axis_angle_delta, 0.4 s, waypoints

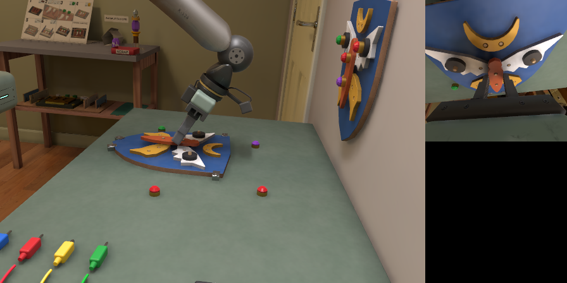R 588 76 40, -50 -7 -86, 3 -100 6, 30. Camera 727 -701 332, -7 93 -36, 99 10 6

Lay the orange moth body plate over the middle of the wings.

position: 0.0 0.0 -0.4; gripper: 2.4
